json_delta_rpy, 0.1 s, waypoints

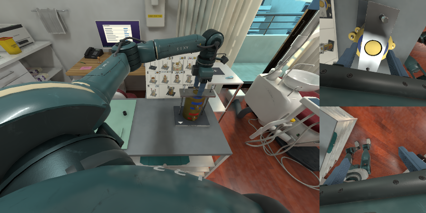R 373 -303 476, 0 0 -100, 0 -100 0, 110. L 547 220 202, 0 0 -100, -75 -66 0, 66. Base. Head 42 45. Camera 90 55 532, 52 47 -71, 67 -74 0

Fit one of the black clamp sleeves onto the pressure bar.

{"right": {"position": {"x": -0.3, "y": 0.0, "z": -0.6}}, "left": {"position": {"x": -20.1, "y": 22.3, "z": 50.0}, "rotation": {"roll": 0.0, "pitch": 0.0, "yaw": 0.6}, "grip": 0.31}, "base": {"forward": -0.2, "left": -0.6, "turn_left": 0.0}, "head": {"pan": -0.5, "tilt": -0.1}}
